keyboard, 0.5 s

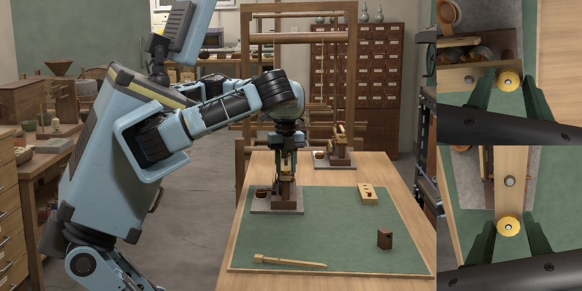R 207 515 1753, 0 100 -1, 99 0 14, 38. L 233 517 1962, 2 100 1, 43 -2 90, 38. Base. Camera 671, -1 24 97, 100 3 0

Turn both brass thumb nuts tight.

R> q23 L> q21
